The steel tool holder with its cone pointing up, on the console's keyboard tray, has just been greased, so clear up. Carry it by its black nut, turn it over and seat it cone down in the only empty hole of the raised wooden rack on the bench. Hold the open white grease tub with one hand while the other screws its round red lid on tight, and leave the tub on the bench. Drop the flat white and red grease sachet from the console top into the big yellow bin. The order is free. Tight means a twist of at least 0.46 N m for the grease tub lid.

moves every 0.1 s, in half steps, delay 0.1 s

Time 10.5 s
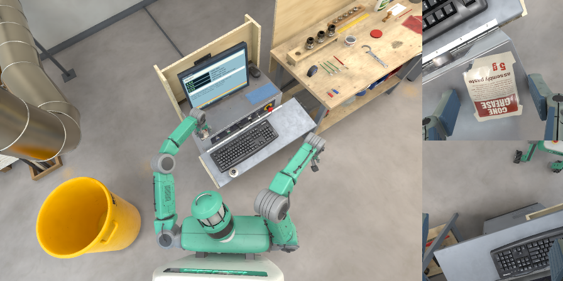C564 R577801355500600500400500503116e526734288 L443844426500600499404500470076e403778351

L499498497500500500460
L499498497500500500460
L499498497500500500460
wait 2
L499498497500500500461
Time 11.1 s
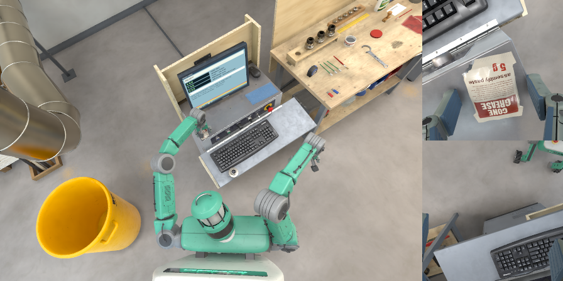C564 R577801355500600500400500503116e526734288 L443844426500600500404500470073e403778351

L499502497
hold
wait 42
L499498497
L501482494
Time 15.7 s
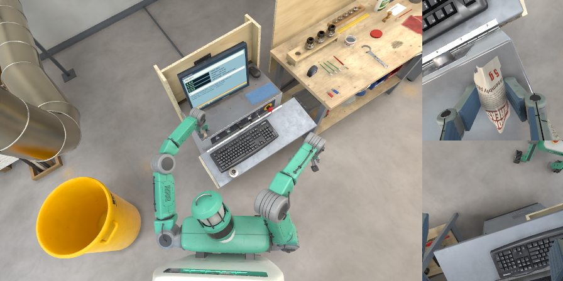C564 R577801355500600500400500503116e526734288 L443843426500600500405500470027e403778351

L503458490
L507434485
L508426484
L507436485
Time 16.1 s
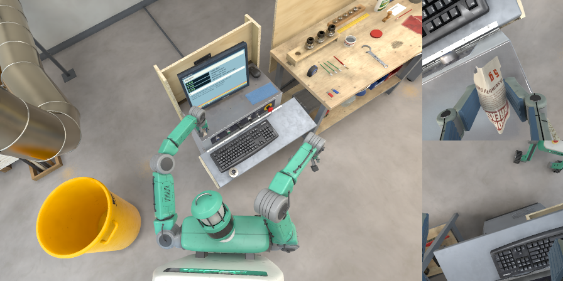C564 R577801355500600500400500503116e526734288 L444836424500600500404500470027e403775350

L503456490
L501478494
L499492497
hold
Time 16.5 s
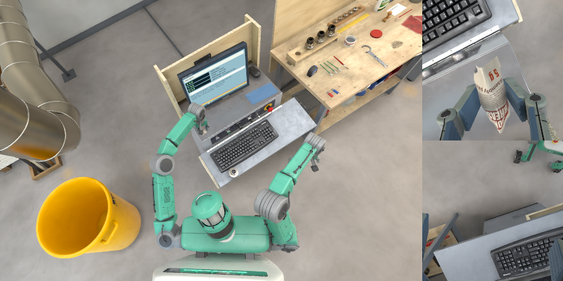C564 R577801355500600500400500503116e526734288 L445827422500600500404500470027e404772348

hold
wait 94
B500500503
B501501513
B501502528
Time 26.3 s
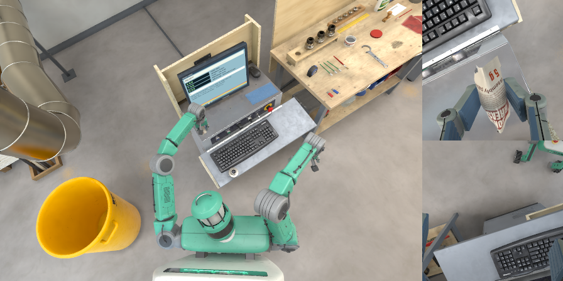C564 R577801355500600500400500503116e526734288 L445827422500600500405500470027e404772348

B502503542
B502504554
B503505564
B503505570
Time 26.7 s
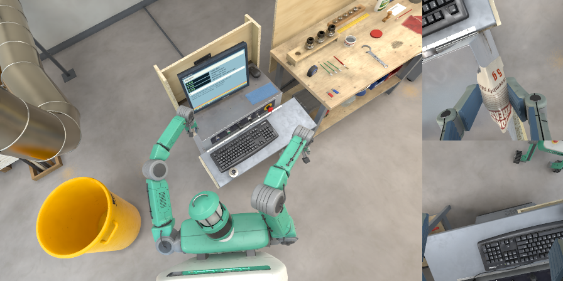C564 R565802367500600500400500491116e521734294 L426827419500600500409500459027e393772339

B503505573
B503505573
B503505570
B503505564
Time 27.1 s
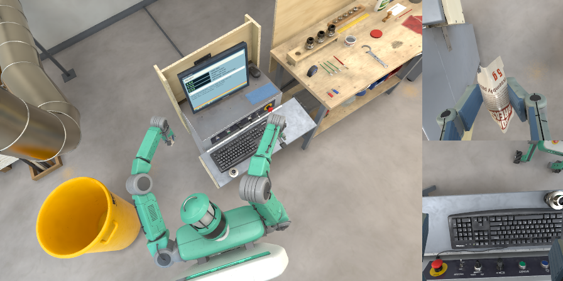C564 R542801383500600500404500473116e511734305 L395827408500600500418500443027e376772321

B502504554
B502503542
B501502528
B501501513
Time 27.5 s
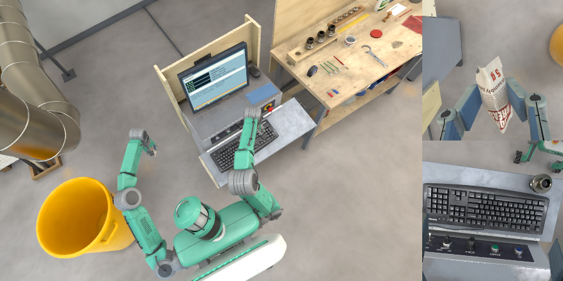C564 R515801394500600500411500455116e502734311 L366827390501600500430500428027e366772305

hold
L506496499
hold
hold
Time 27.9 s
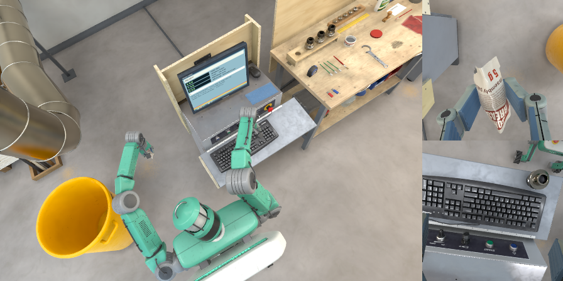C564 R512801395500600500412500453116e501734312 L364827388501600500432500427027e365772303

hold
hold
hold
hold
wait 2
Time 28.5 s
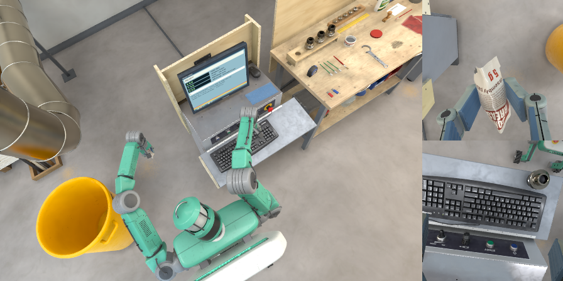C564 R512801395500600500412500453116e501734312 L364827388500600500432500427027e365772303

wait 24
R494498506500490500500 L476506481502498504500
R485500515500480500500 L448516464505494509500
R475500521500472500500 L426524452507490512500
R471500525500466500500 L412528443508490514500
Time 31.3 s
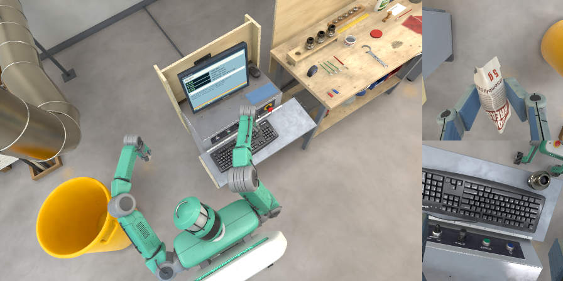C564 R510802398500600499417500444116e502734313 L357829384496600502434499425027e361770299

R470500528500464500500 L407530439508490514500e454482445
R472500529503464501500 L407530439506490515500e462484448
R472502529503464501500 L410530440506490515500e464490451
R472502529500462500500 L411530442507490517500
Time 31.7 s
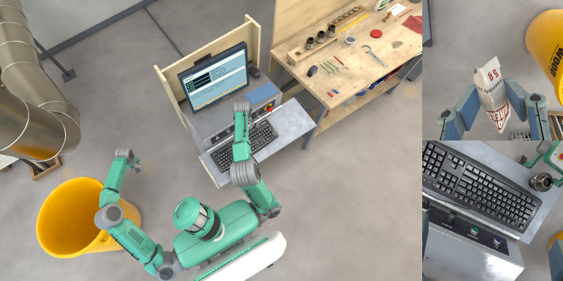C564 R505802404500600500432500427116e505734319 L339836373486599506440496420027e351765286

R473502526500464500500 L409530443507488517500
R475502525501464502500 L409528443506488515500
R478502521501464502500 L410528440508490514500e473502460
R481500520500464500500 L410530440507490517500
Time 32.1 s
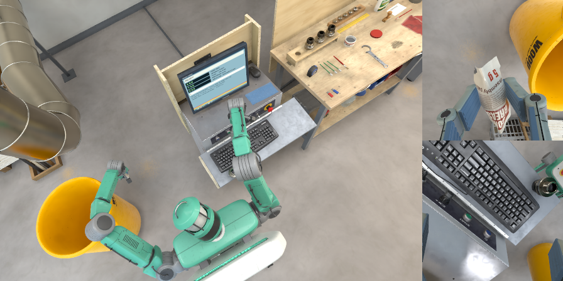C564 R498803410500600500455500411116e507734326 L319843361475596509447494415027e344764275

R484502516500464500500 L411528442507490517500
R483502514501464502500e502504524 L411528442507488517500
R485502510501464502500e503504521 L411528442507488517500
R485502506500464500500 L411528442507490517500
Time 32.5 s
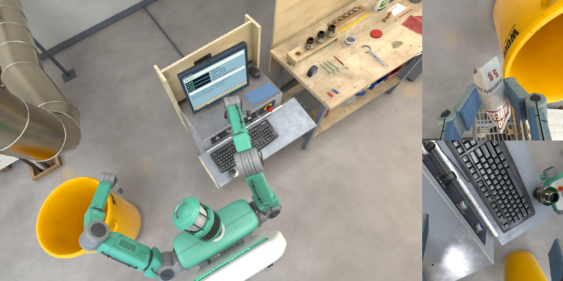C564 R494804414500600500481500402116e509735331 L299850348463592512455493411027e338765266

R488502502500464500500 L411530442506490515500
R491502500500464500500 L411528442508490514500
R494500497501464502500 L411528442509490516500e482518487
R496500493501464502500 L413528441507488517500
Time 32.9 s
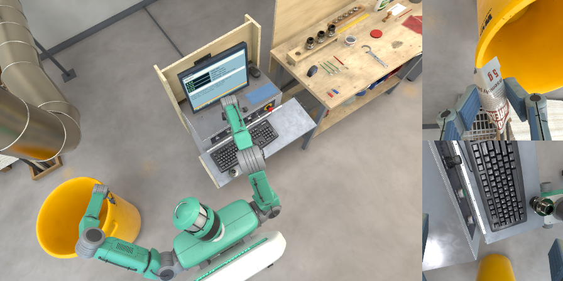C564 R490805415500600499508499400116e512735334 L279857336452587514462494408027e333768260

R497502490500464500500 L414528443507488517500
R499504489500464500500 L412528443507490517500
R499502487500464500500 L409528443507490517500
R499500482501464502500 L411528442507488517500
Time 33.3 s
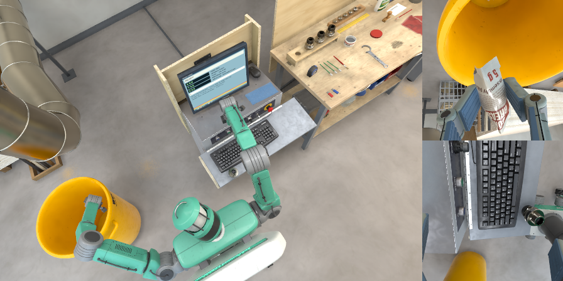C564 R489806413500600500535500406116e516735334 L260864324442580514470495405027e329772257

R500502484501464502500 L413526441507488517500
R500502484500464500500 L413526441507490517500
R500502484500464500500e510500501 L412528443507490517500
R501500486500466500500 L416526446509490516500
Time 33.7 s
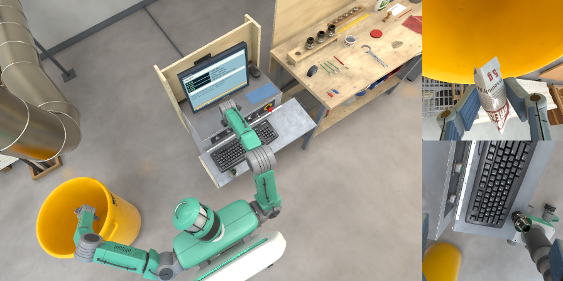C564 R488807410500600500562500421116e521733333 L237872310431571512480497402027e324781255

R500500488500472500500 L432520455508492514500
R501500490500482500500 L453510469504494511500
R504500495500490500500 L478502485
L495496496501498502500
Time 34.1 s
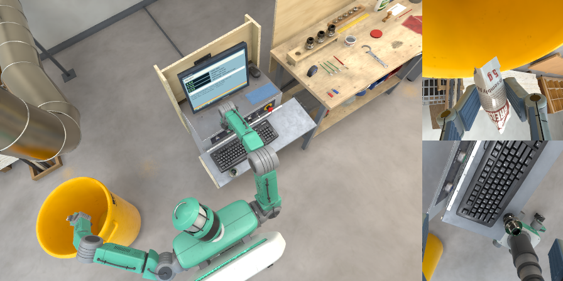C564 R488807407500600500575500434116e524733332 L224877301425565511485500401027e320790254

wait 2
R502498499
hold
R504496498 L504494500
L505494502
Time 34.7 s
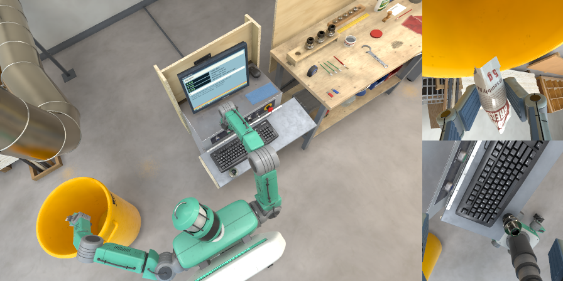C564 R488807407500600500575500434116e524733333 L223877301424564511485500401027e320791254

hold
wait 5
L504496498500500500540
L504496498500500500540
L504496498501500502540
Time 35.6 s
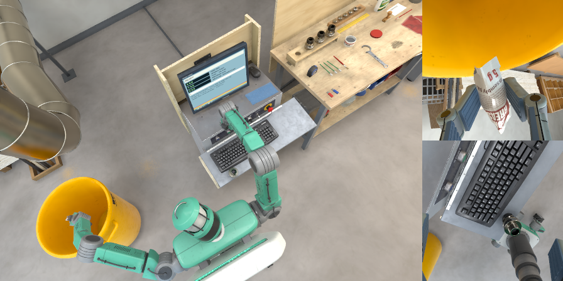C564 R488807407500600500575500434116e524733332 L223877302424565511485500401027e320791255

L504494498501500502540
L504494498500500500540
L504494498500500500524
L504496500
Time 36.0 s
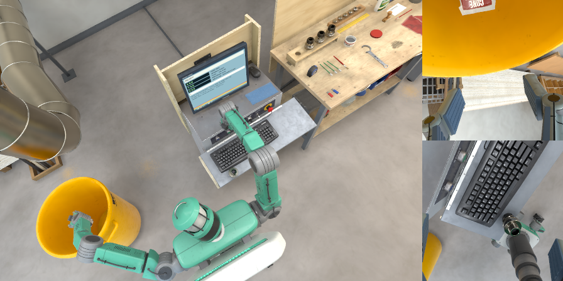C564 R488807407500600500575500434116e524733332 L223877301424564511485500401067e320791254

hold
hold
hold
hold
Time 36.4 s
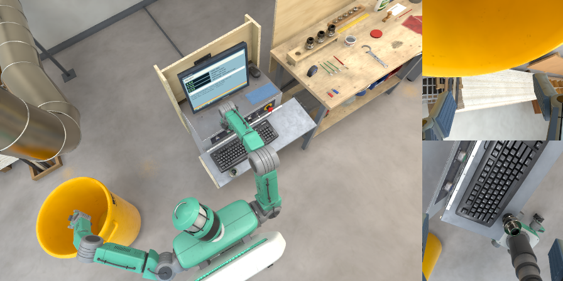C564 R488807407500600500575500434116e524733332 L223877302424564511486500401084e320791254

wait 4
L505496497
L508502498501504497500
L513510495501508493500e501502506
L518516492501510490500e501500506
L523520492504512486500e502498504
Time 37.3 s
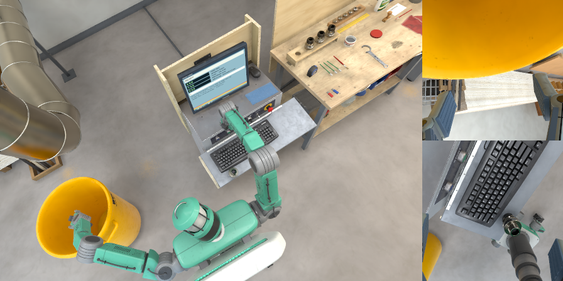C564 R488807407500600500575500434116e524733332 L224878301425565513484501401084e320791254

L529526491507516484500e501498502
L534526488509520484500e501496502
L536522482512520484500e502494499
L539514479516520487500e504488500
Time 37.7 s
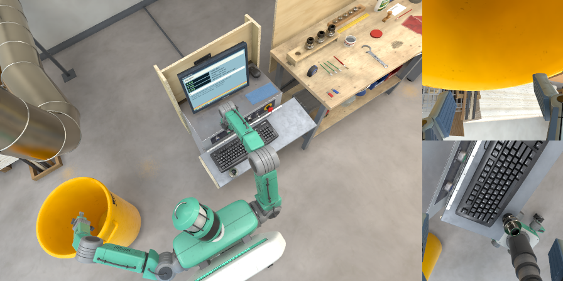C564 R488807407500600500575500434116e524733332 L229885299436573525472508404084e320789253

L539508476519520489500e504488495
L535496472521520493500e504488495
L529484466526518497500e505488497
L520466462530516504500e504488500
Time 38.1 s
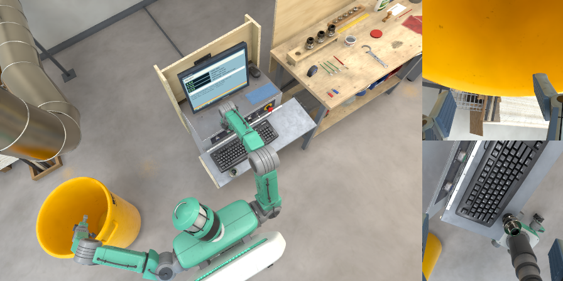C564 R488807407500600500575500434116e524733332 L236887295447573543459523412084e321786251

L511450458529514511500e504488495
L503434451531510519500e505488493
L498420442531506527500e504488491
L493408433528502535500e504486491
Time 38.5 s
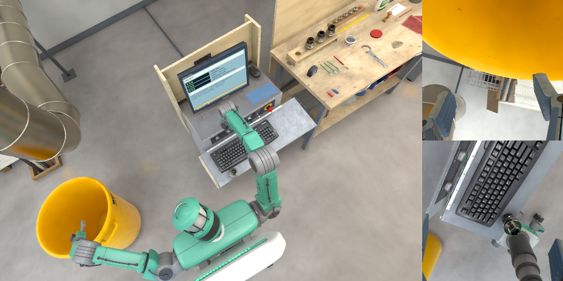C564 R488807407500600500575500434116e524733332 L238877285447557563448537423084e323782250

L492400427527500540500e503488489
L493396424522498545500e503490489
L496396422519496547500e503492489
L502396421516494546500e503492489
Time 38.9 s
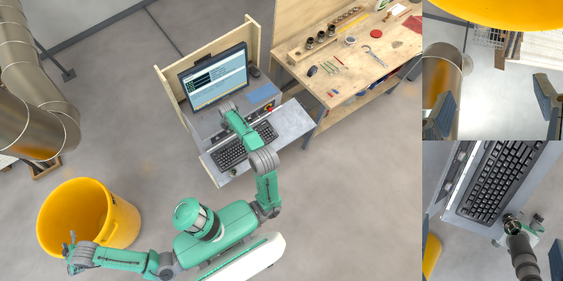C564 R488807407500600500575500434116e524733333 L236857269435528571438535430084e324777248

L508400423511492544500e503492489
L512410430509492541500e502494492
L514422442507492537500e500496491
L514436451504492532500e500498491
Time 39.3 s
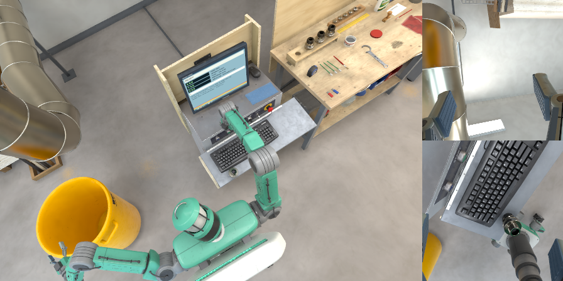C564 R488807407500600500575500434116e524733333 L237837253427500569433520429084e326774246

L514450463503494526500e499500494
L512466475502496517500e498502496
L508480489
L503492496502500504500
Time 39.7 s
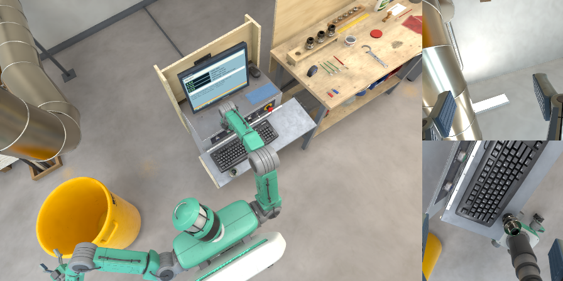C564 R488807407500600500575500434116e524733333 L239826244426484565433508426084e326773245

hold
hold
L504496500
B500499500
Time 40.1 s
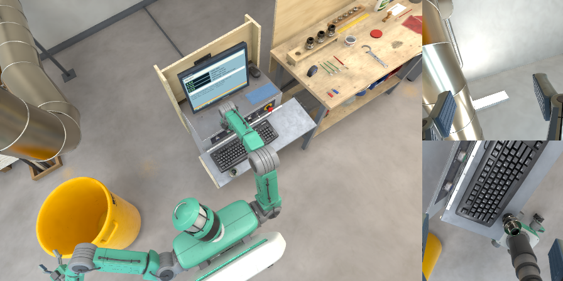C564 R488807407500600500575500434116e524733333 L239826244426483565433508426084e326773245

B500497500
B500493501
B499489501
B499484501
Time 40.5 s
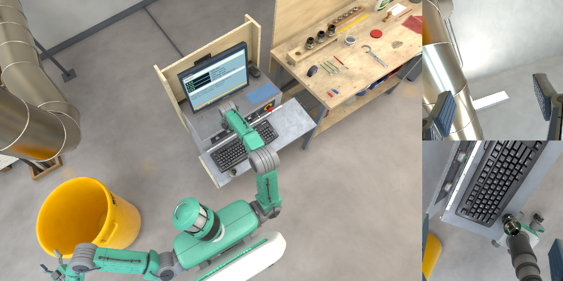C564 R488807408501600500575500434116e525733333 L240826244426483565433508426084e327773245

B499480501
B499476502
B499472502
B499468502
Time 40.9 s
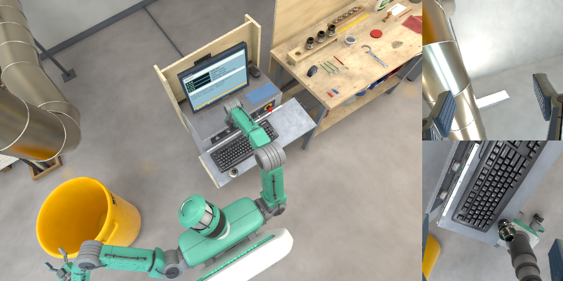C564 R496807411500600500576500435116e533733337 L248826247426483565434508426084e335772249

B499465503
B498461503
B498458503
B498454503
